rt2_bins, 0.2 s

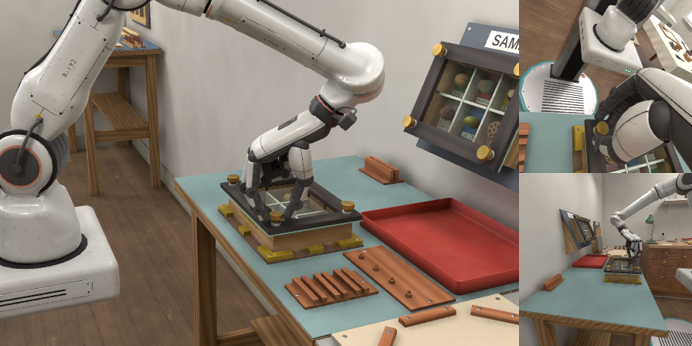R 474 -147 93, 1 1 -100, -86 51 0, 21, tips 21 46 176, 35 89 179, 8 88 179, -14 61 79, -31 59 72. Base. Camera 13 -1145 555, 37 87 -33, 92 -39 1

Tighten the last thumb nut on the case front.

0 129 129 128 127 128 209 197 128 124 128 127 131 127 128 132 127 128 127 132 128 127 132 128 128 128
